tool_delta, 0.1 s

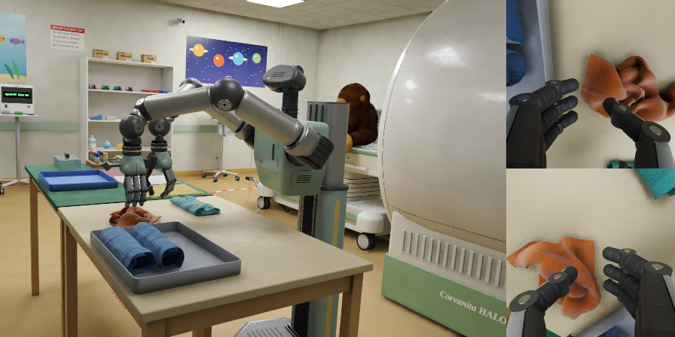R -320 330 1552, 1 100 0, 99 -1 -13, 31, tips 0 -25 145, 23 23 147, 0 23 147, -23 23 146. L -373 329 1398, 2 100 1, -55 0 84, 30, tips 0 25 145, 23 -23 147, 0 -23 147, -23 -23 146. Base. Camera 1233, 1 15 99, 100 -5 0

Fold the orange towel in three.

R487496504501500504501t500500500i500500500m500501500r500500500 L522504505500501512501t500500500i500500500m500500500r500500500 B500500500
